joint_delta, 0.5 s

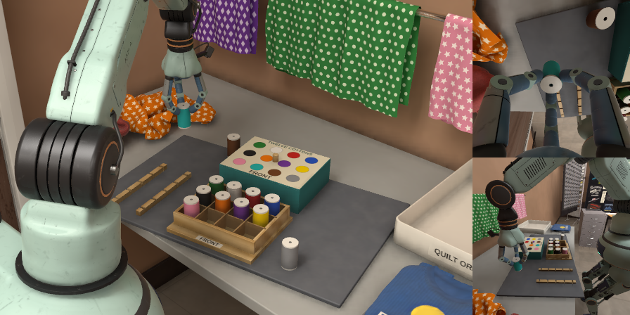R joints -33 45 73 -5 55 156, 505 338 925, 1 1 -100, -51 -86 -2, 27, tips 0 -22 146, 19 11 146, -18 10 146. Torso joints 286. Base. Camera -447 -712 1603, 64 59 -50, 68 -74 0

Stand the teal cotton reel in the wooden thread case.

R553340775500385455485t500510496i487492494m513492493
